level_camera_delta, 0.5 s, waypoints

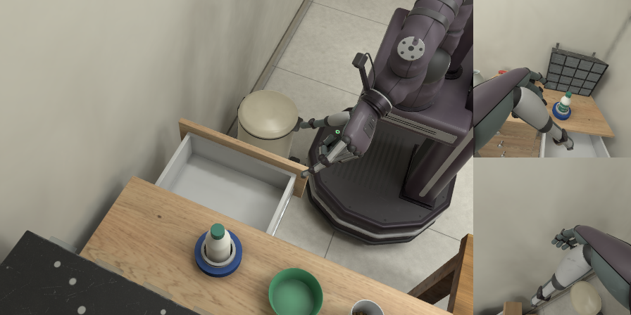R 206 726 1186, -70 49 -52, -50 19 84, 114, tips 15 -24 137, 21 109 141, 4 109 141, -13 110 136, -28 111 118. L 159 771 506, -78 62 -3, 7 15 99, 82, tips 15 25 137, 15 -109 141, 7 -35 80, -9 -32 70, -22 -31 63. Camera 1180, 2 85 53, 100 -2 0

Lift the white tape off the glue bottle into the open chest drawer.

R500500499 L402600398517440491501t500500500i501500500m500500500r500500500l500500500
